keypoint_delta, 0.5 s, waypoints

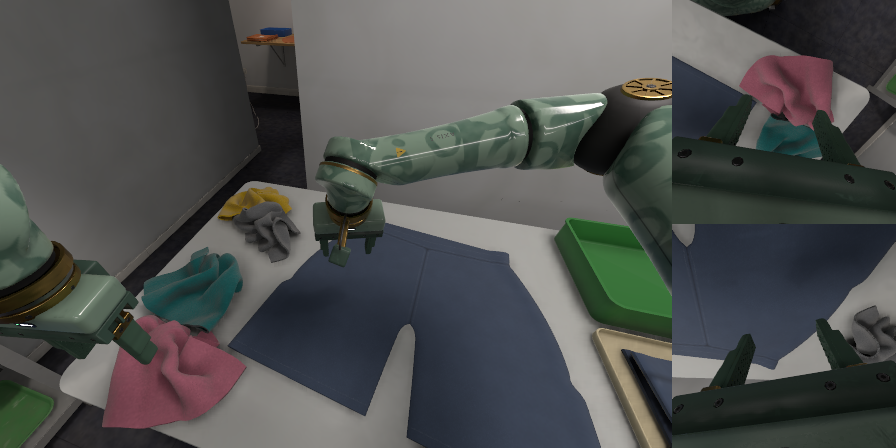R 21 376 348, 2 97 25, -100 3 -5, 71. L -268 324 135, 0 100 -1, -100 0 7, 71. Base. Head -15 42. Camera 527, 0 67 74, 100 0 0

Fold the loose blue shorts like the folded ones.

R531532575497488524520488542 L543524546514499515485499489 B500500500 E499500
